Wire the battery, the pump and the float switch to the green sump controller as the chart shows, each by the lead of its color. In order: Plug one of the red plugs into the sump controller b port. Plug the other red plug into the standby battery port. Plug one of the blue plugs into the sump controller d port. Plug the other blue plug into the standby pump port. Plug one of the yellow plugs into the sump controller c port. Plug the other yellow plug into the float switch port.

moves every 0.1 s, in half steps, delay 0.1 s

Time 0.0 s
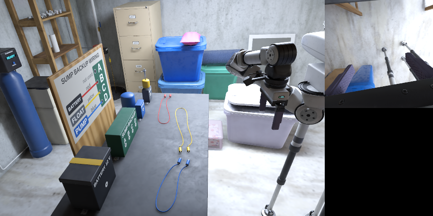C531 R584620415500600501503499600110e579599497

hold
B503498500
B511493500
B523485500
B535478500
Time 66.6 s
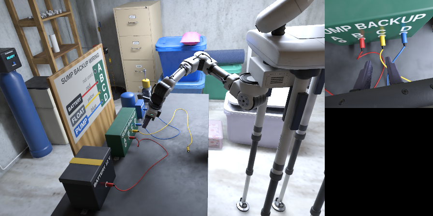C531 R466673493453588503504499600030e548614563

R585502459499436498500
R579506461499434498500
R577510462500434500500
R574512464500434500500e533540525
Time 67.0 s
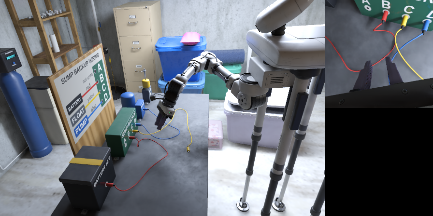C531 R483673485457589483463499593030e558618571

R572516465499436498500e523540518
R570516465499436498500e518542516
R570518465499434498500e510550513
R568522466500434500500e503548507
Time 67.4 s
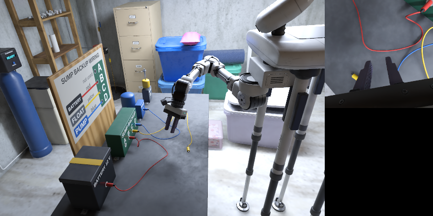C531 R498675478469589466426500567030e563626575

R564526468500434500500e498546505
R559528470500440500500
R553528472500446500500
R545530478502456499500
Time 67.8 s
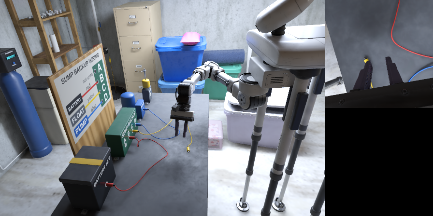C531 R511680472487589456404501529030e563636577

R534530483502464499500
R521528489500476500500
R512524493500486500500
R506516498
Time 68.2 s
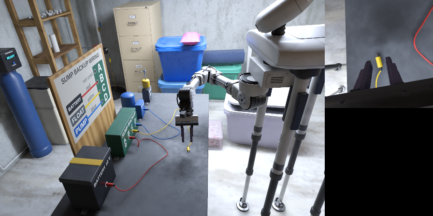C531 R518686468499589454400501503030e560642575

hold
R500502500
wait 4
R498500501
hold
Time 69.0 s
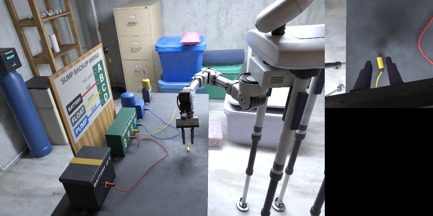C531 R519688468500589454400501501030e560643575

hold
hold
R500508500
R500516500
R502528499500498500500e499510498
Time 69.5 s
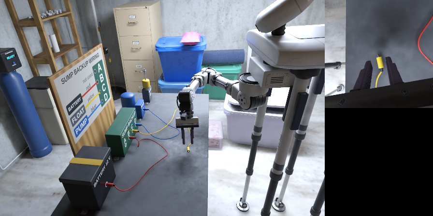C531 R518688468500589454400501501030e560643575

R499534498e500514500
R500534500500498500500e503514501
R500526500e503510501
R500520500
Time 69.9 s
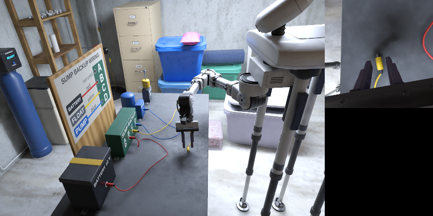C531 R518694468501589454400501500030e560646575

R500514500
hold
hold
hold
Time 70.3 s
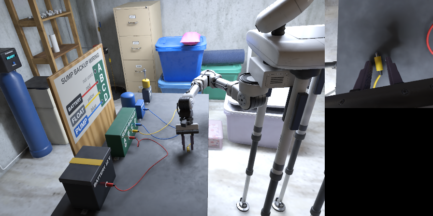C531 R519697468501589454400501500030e560647575

R500500500500500500470
hold
hold
hold
hold
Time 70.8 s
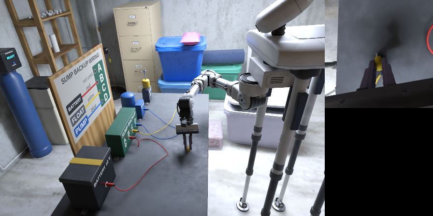C531 R519697468501589454400501500013e560647575

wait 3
R499488503
R499474507
R495458528
R490448552500502500500
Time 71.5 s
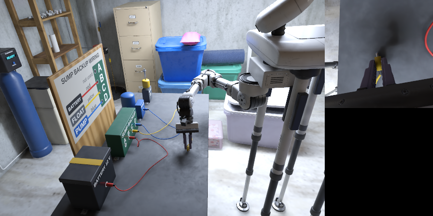C531 R518695469501589454400501500013e560646575

R481446587499510498500e570484526
R477454608499518498500e589484529
R474466622500528500500e601490526
R475476624500536500500e600494520
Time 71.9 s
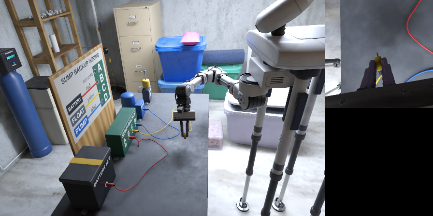C531 R515685483498589454400501506013e573643580

R476482626500540500500e600496515
R475488624500542500500e586494508
R473490623502544499500
R474494620502546499500
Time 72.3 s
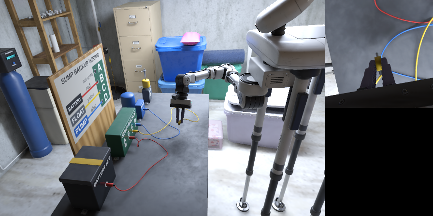C531 R510681508486588455405501532013e593643584

R474496620502548499500e561492500
R474500620500548500500e554490498
R473500619501550502500e542490497
R472500617501550502500e533492496
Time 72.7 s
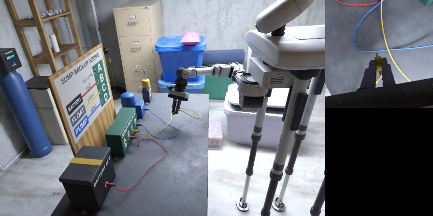C531 R504680532473589462420502560013e604641584

R473502619502550499500e521490498
R471504619502550499500e514486498
R470504618500550500500e508486499
R469506616501552502500e502486499
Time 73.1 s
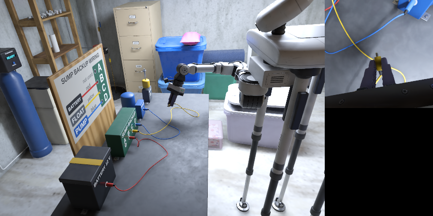C531 R498680555462589474445501584013e610640583

R467504615501552502500
R466508613502550499500
R463510612502550499500e468488503
R462512608502548499500e464484502
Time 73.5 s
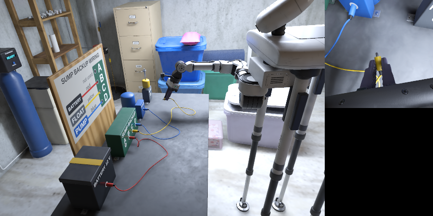C531 R492681578455589489478501598013e608638583

R461512595501544502500
R461512582501538502500
R462516562501528502500
R463516546502520499500
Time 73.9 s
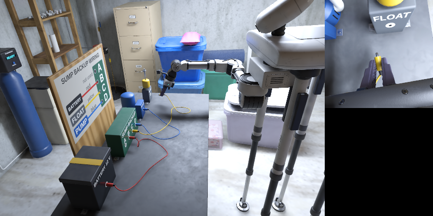C531 R484683598454589503508501600013e600636584

R471512528502512499500
R480508513
R491504504
R496502502
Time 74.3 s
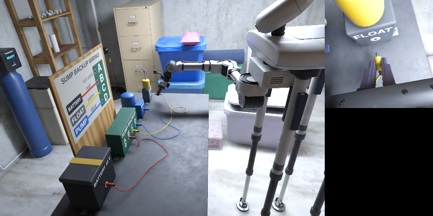C531 R478686605455589509518500598013e593637584

hold
hold
hold
R494500502e491492500
R487500506
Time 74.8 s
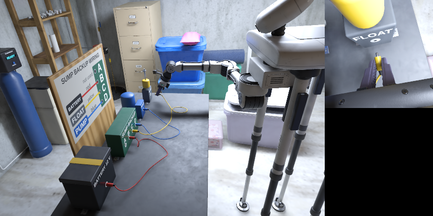C531 R477686605455589509518500598013e593638584

R481498506
R480498504
R480500504
R482502503
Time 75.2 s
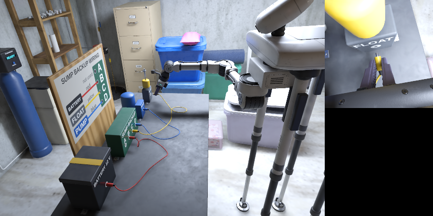C531 R474686606455589509518500598013e590637583

R484500503
R488500503
R488500503
R486500502
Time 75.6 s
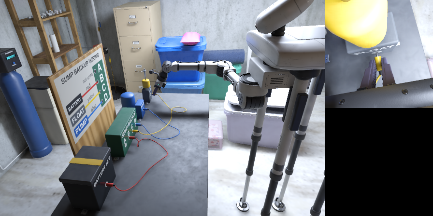C531 R471686607455589509518500598013e586637583

R484500503
R481500502
R479500502
R477500503
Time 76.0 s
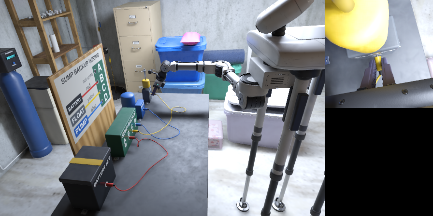C531 R469686607456589508518500598013e584638583

hold
hold
R494500501
R502500499
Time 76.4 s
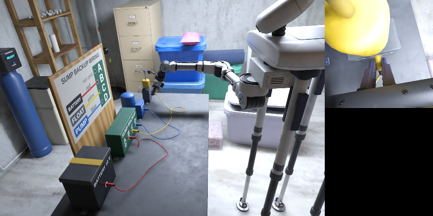C531 R468686607456589508518500598013e582638582

R504500498e516496502
R503500497
R503500497
hold
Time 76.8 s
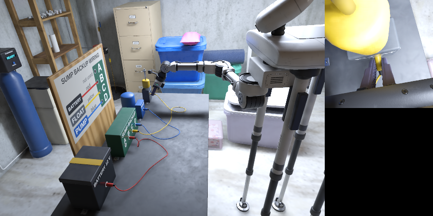C531 R468686607454588509518499598013e584637583

hold
R503500497499500498511
hold
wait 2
R503494501498500501526
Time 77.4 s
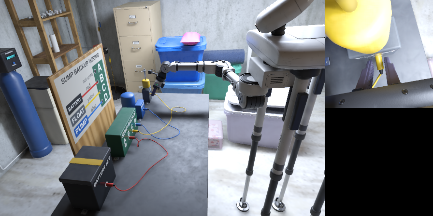C531 R469686607455589509519499598024e584637583

R506482499
R517462495500498500500
R529440485502494499500
R544432475500482500500e546468502
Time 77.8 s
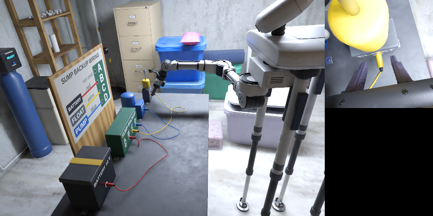C531 R470682606454589508518500598050e586636583

R557440460500460500500
R564456452500444500500
R563472449499436498500
R559482450497438499500
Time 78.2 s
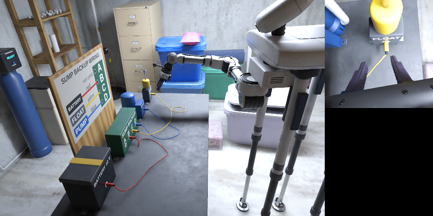C531 R481671599454589498495499600050e596632583

R555484452498444501500e535514500
R553484457498456501500
R547480462500468500500
R537482471499482498500
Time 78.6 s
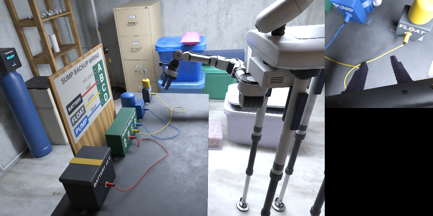C531 R492667590458588481459500591050e604635584

R525484478499492498500
R514490487
hold
hold
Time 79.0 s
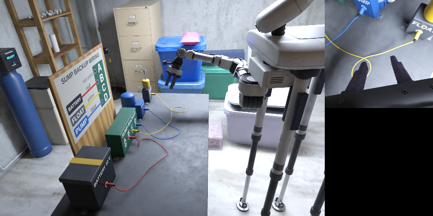C531 R498664586460589477451500587050e608635583

hold
R500500500
hold
hold
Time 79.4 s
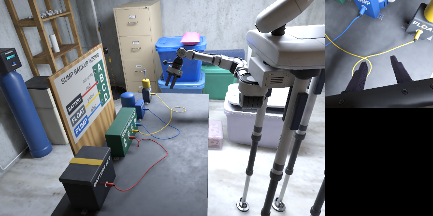C531 R498664585460589477451501587050e608635583

hold
hold
hold
hold
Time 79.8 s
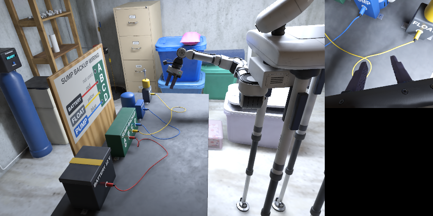C531 R498664585460589477451501587050e608635583

done
